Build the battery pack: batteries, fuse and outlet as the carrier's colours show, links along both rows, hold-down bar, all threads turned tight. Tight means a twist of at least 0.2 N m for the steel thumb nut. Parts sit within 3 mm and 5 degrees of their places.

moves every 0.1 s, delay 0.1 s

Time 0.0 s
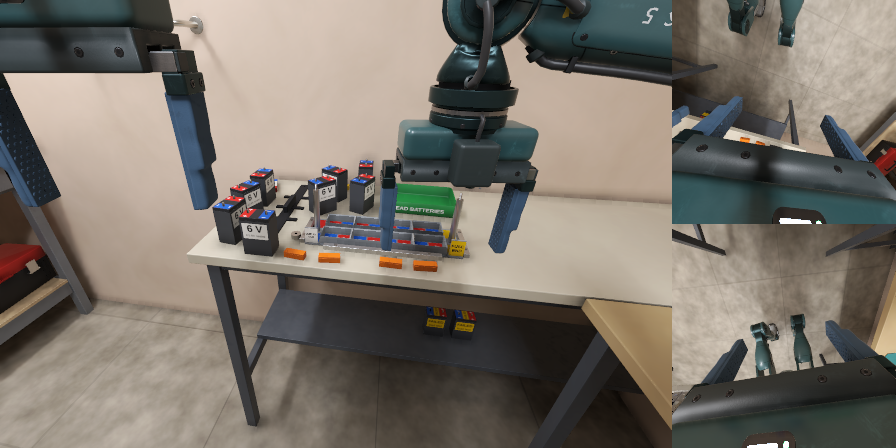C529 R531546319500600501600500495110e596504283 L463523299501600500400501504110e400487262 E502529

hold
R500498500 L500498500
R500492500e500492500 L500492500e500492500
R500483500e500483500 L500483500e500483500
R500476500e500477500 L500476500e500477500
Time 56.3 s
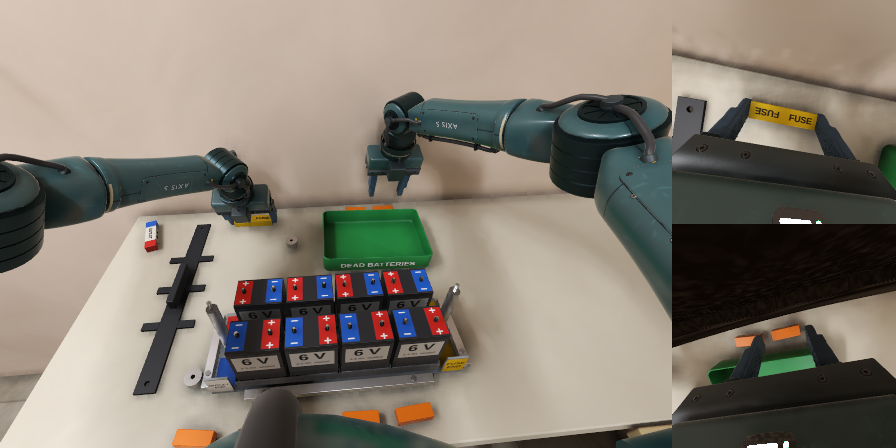C542 R533606396498597525600500506057e570536319 L452619385498590544600500506088e424541298 E490542

L500500500500500500490
L500500500500500500490
hold
L500498500
L504487497500502500500
L510475492500505500500
L523468481500512500500
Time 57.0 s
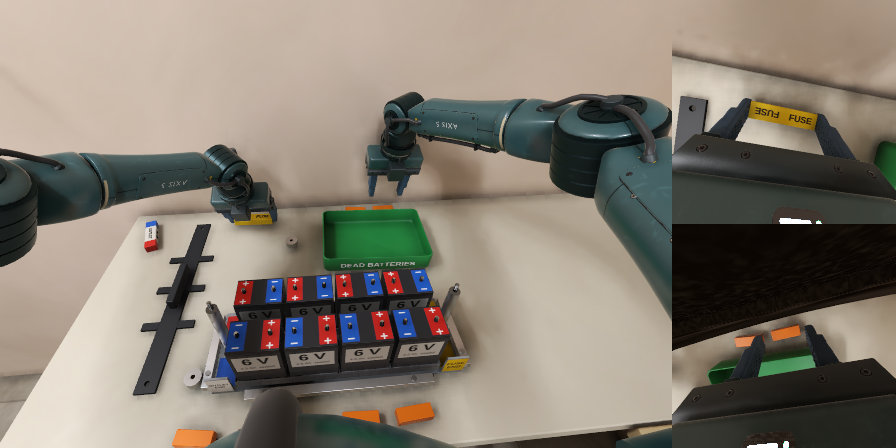C542 R533606396498597525600500506057e570536319 L453616384499590544600500504088e423540298 E490542

L535470471500518500500
L543474465500523500500e489472493
L548478461500525500500
L552480457500527500500
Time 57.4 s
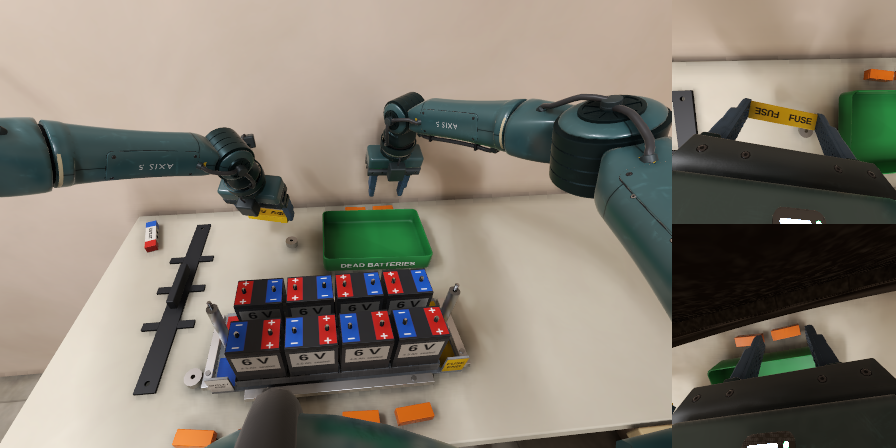C542 R533606396498597525600500506057e570537319 L468604372510590543597500477088e418529295 E490542

L553481456500527500500
L553481456499527500500
L554480455499528500500
L553480455500528500500
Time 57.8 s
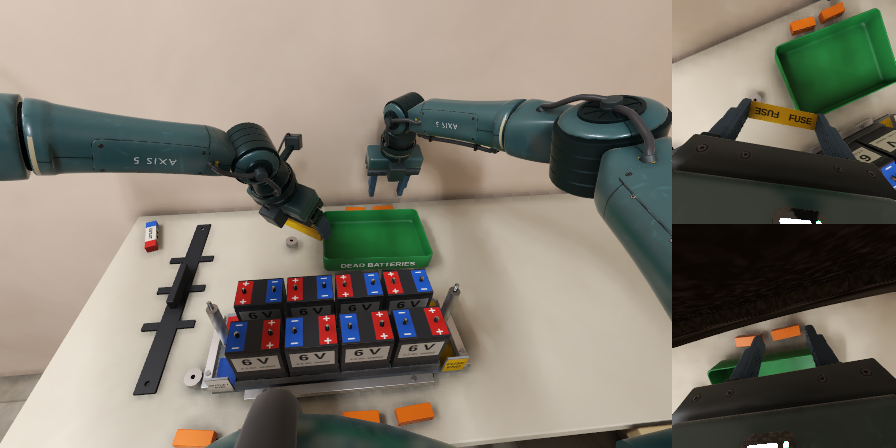C542 R533606396498597525600500506057e570537319 L490596354525590536581500442088e417522294 E490542

L552481455500528500500e513491502
L552481455500528500500e519493504
L552481455499528500500e521496505
L548482457499526500500e523498505
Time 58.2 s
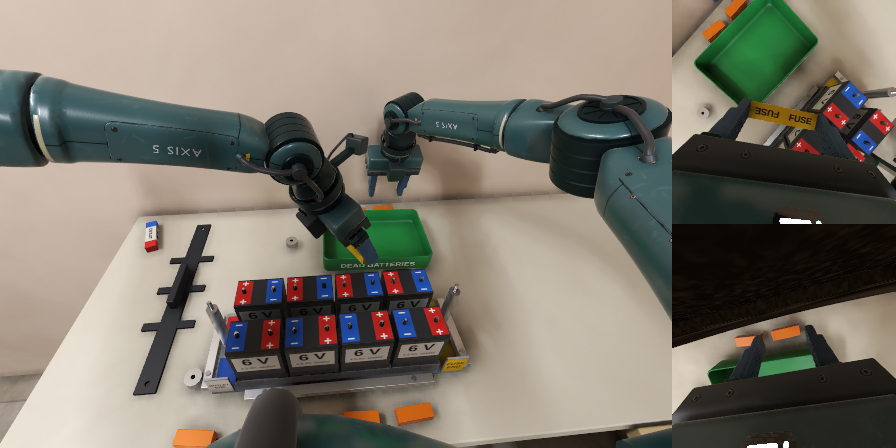C542 R533606396498597525600500506057e570536319 L511588335537590523552501415088e423518295 E490542

L544484460500524499500
L540488464500521499500
L535492468500519500500
L527501476500515500500
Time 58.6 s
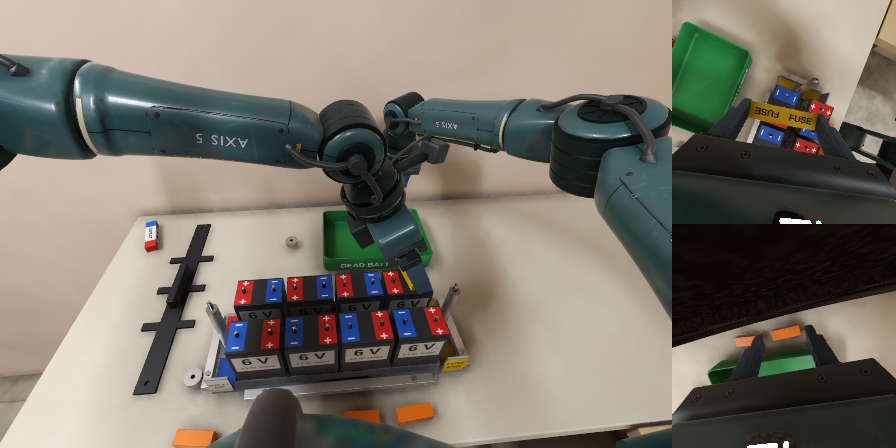C542 R533606396498597525600500506057e570536319 L529582319543590509521500402088e433518297 E490542

L518508484500510500500
L509508492
hold
L500500500499500499500
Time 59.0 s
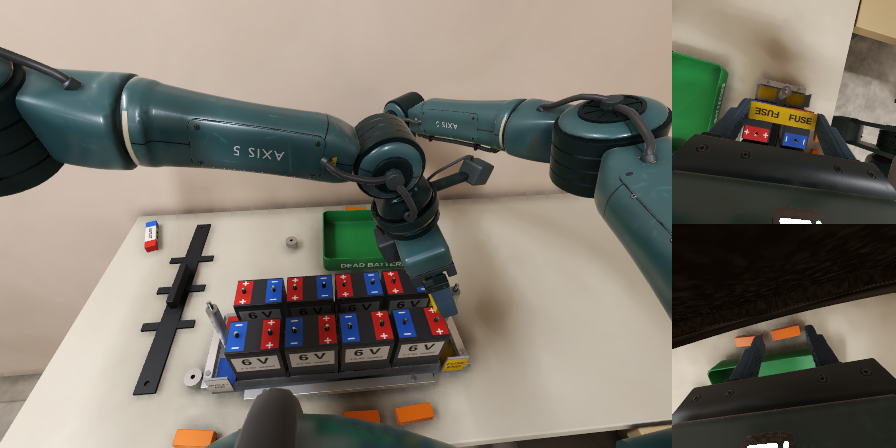C542 R533606396498597525600500506057e570536319 L536584313543590504509500400088e439520298 E490542

hold
L500500501500500500500
L500501500
L500508500
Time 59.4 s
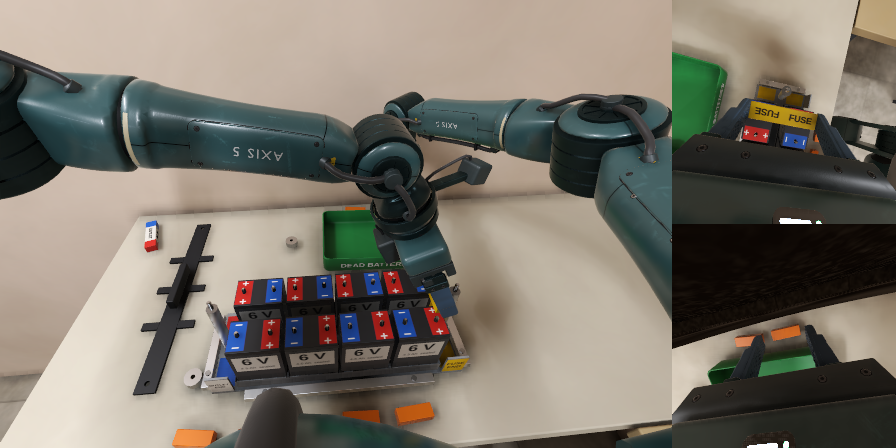C542 R533606396498597525600500506057e570536319 L536584313544590504509500400088e439521298 E490542

L500516501500500499500
L500517501500501498500
L500514501
L500511500
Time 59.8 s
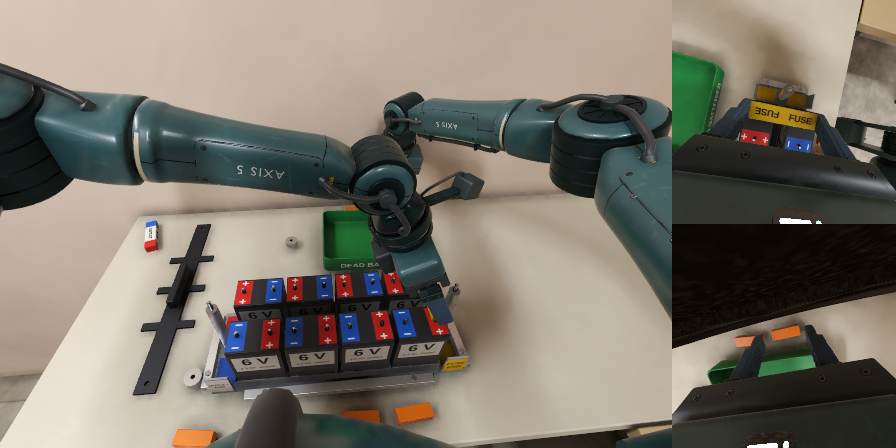C542 R533606396498597525600500506057e570536319 L536590313545589503508500400088e439524299 E490542

L501510500
L500507500
hold
hold
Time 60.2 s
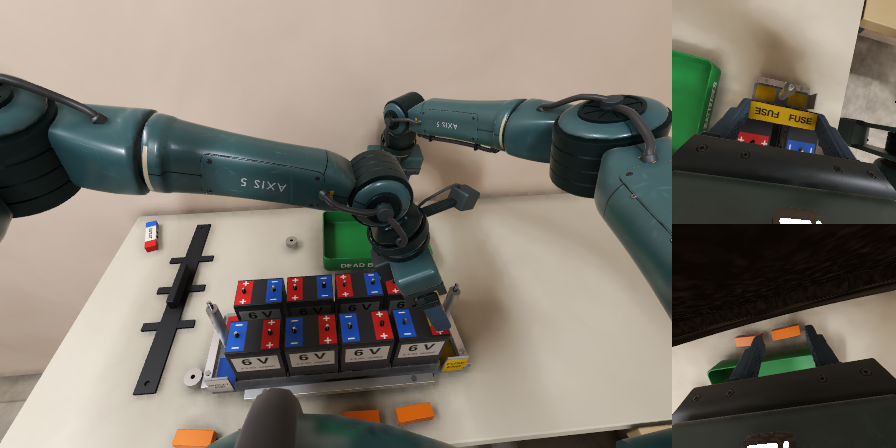C542 R533606396498597525600500506057e570536319 L536593313546589503508500400088e439526299 E490542

L500501500501500501511
hold
L500499500500500500500
L500496500
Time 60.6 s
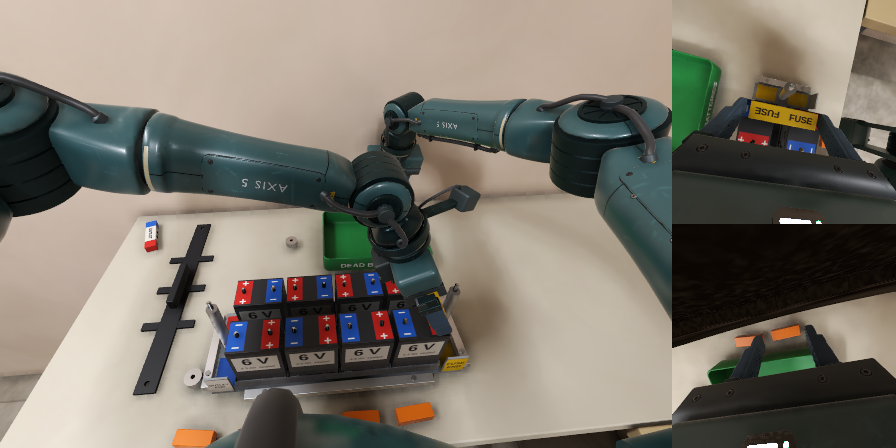C542 R533606396498597525600500506057e570536319 L536593313545589504508500400099e440525299 E490542

L500485500
L497475501500501500460
L485475506500504502460
L470483511500508505460
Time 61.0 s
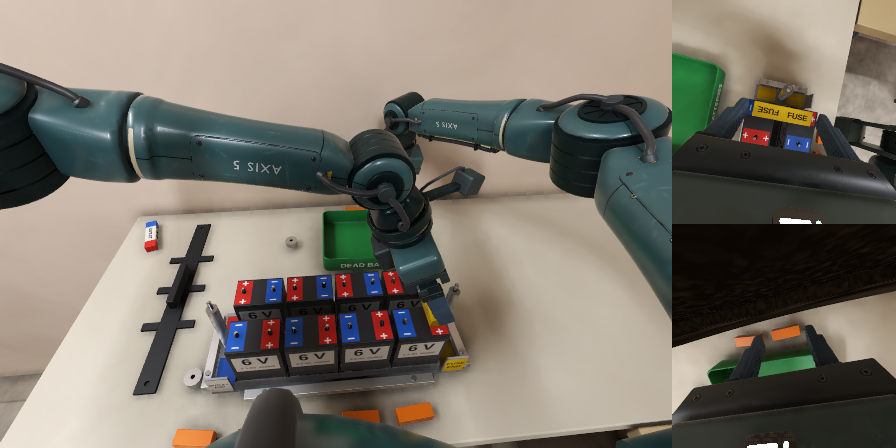C542 R533606396498597525600500506057e570536319 L535586313545589503507500400090e438523299 E490542

L455495517500512507460
L445505521500514508466
L440511523500515509500e470507495
L438512525501516509500e473505494
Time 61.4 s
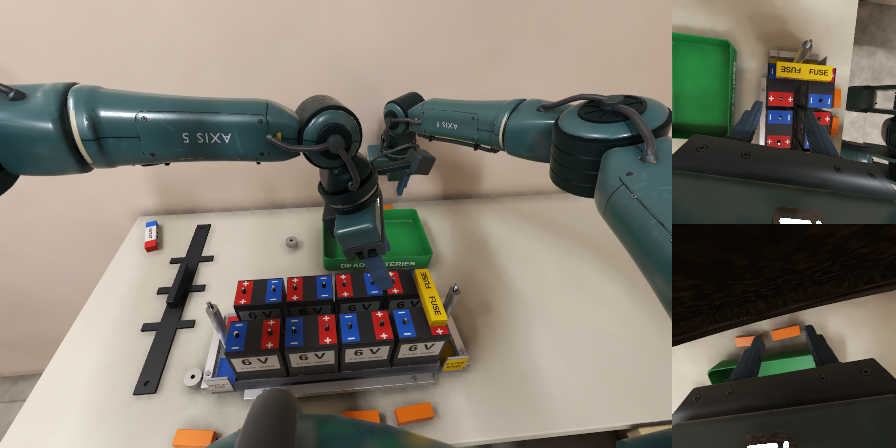C542 R533606396498597525600500506057e570536319 L516585321536593496490500401054e428524297 E490542

L438512524502517509500
L438512524503516509500
L437512525503516509500
L437512526503516509500
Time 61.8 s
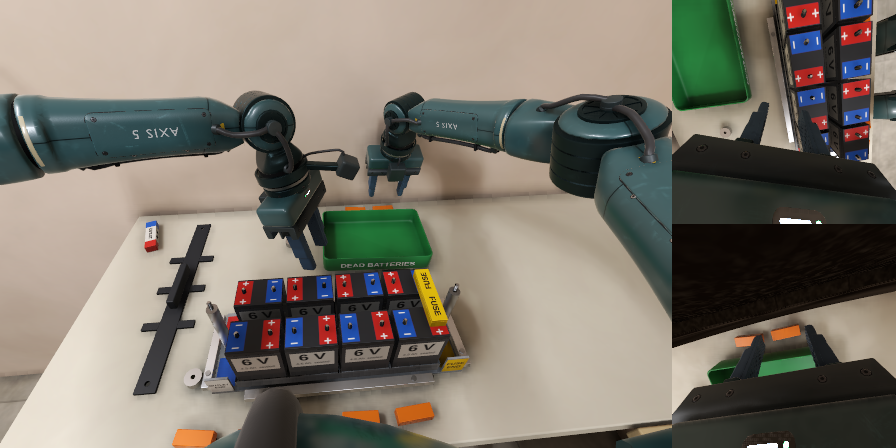C542 R533606396498597525600500506057e570537319 L490590331522597493467500406043e417526294 E490542

L437512526504516509500
L438511526505516509500
L438511526505516508500e484502492
L438511527505516508500e487500493
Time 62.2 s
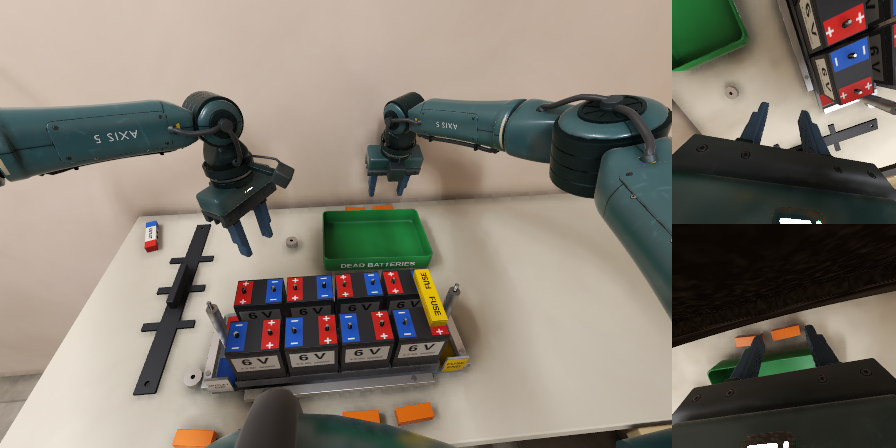C542 R533606396498597525600500506057e570536319 L467594340510599494449500414043e408529291 E490542

L439511527506516507500
L439511527507517507500
L438512527507517507500
L439511528507516507500
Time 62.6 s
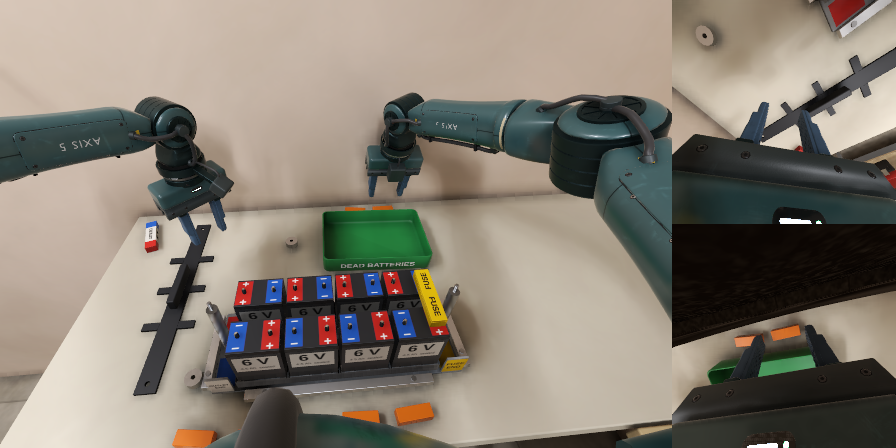C542 R533606396498597525600500506057e570537319 L438600353498600502428500431043e402530288 E490542

L440511528507516506500
L441510527508516505500
L443510526508515504500
L448509524508514504500
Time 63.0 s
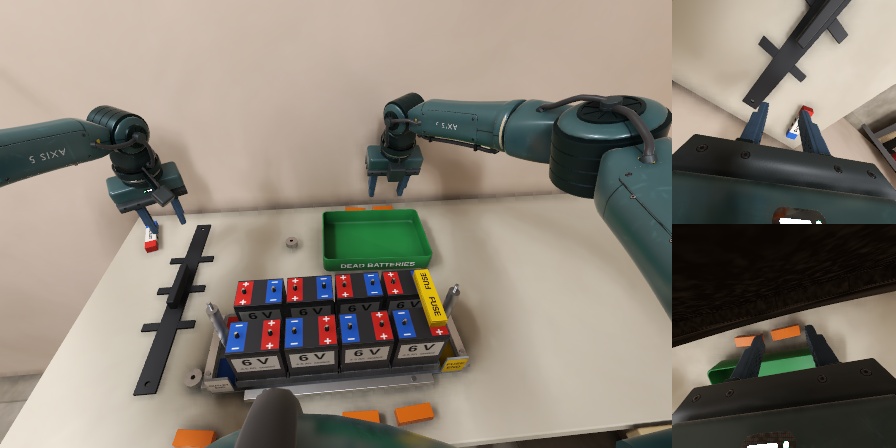C542 R533606396498597525600500506057e570537319 L412605364492599514414500449043e398535286 E490542

L460507519506511503500
L473505514504508502500
L487503508
L496500503501501501500
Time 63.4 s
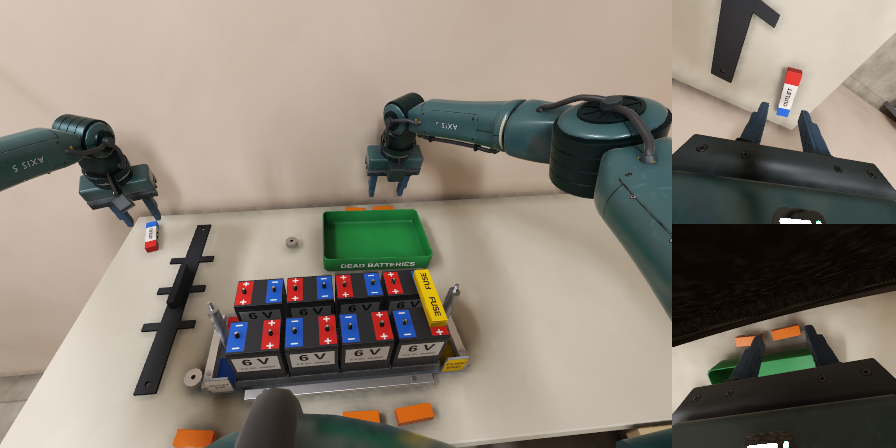C542 R533606396498597525600500506057e570537319 L397607371491597522408500461043e398539285 E490542

hold
hold
L500514500
L499527500501500499500
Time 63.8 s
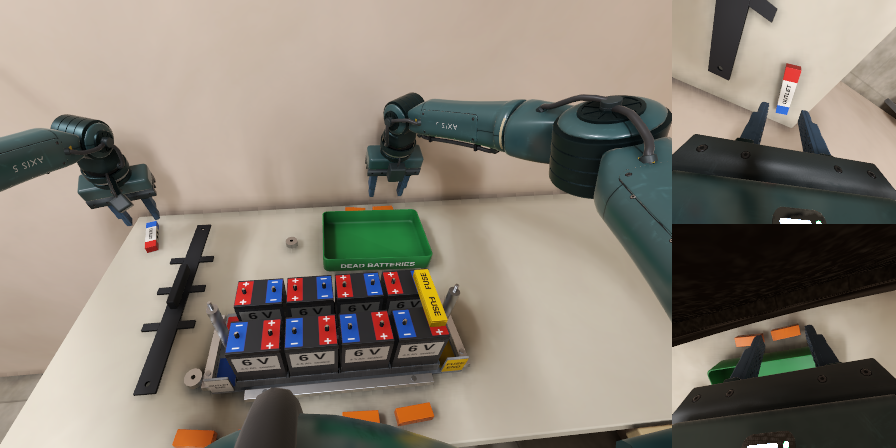C542 R533606396498597525600500506057e570537319 L397607372490597522408500462043e398540286 E490542

L499533499
L499527500500500500460
L501516500500500500460
L501507501500500500460
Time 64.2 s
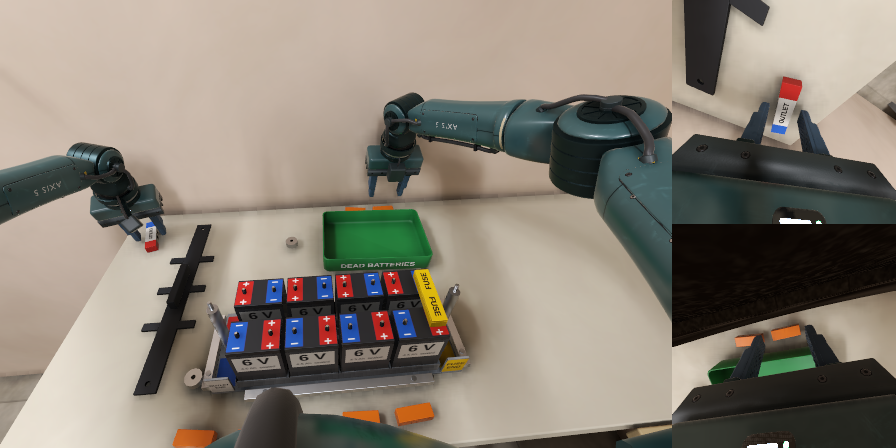C542 R533606396498597525600500506057e570537319 L396620371491597522408500462037e399546286 E490542

hold
hold
hold
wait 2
R499514498500498500500 L501486498500498500500
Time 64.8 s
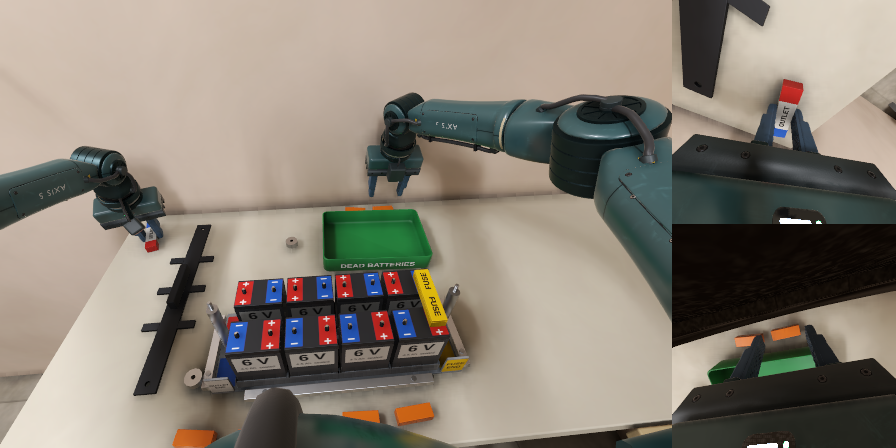C542 R533606396498597525600500506057e570537319 L396620371491597523408500462022e400547287 E490542

R499527497499497500500 L505471495500494500500
R500532497499497500500e497511499 L515459486500482500500e486467491
R500526499500499500460e495512500 L526457475499469500500
R500516499500500500460e497509500 L533464466499459500500
